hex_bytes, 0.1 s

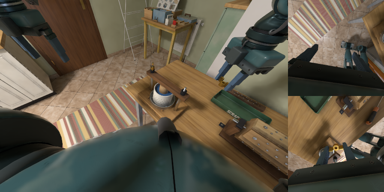R 275 228 241, 0 100 -2, 10 -1 -99, 43. L -328 176 314, 0 100 0, 98 0 -19, 110. Base. Camera 477, 0 79 62, 100 0 0

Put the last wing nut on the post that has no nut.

6ED79280E7FA80C72BA89800800800800800800000800800800
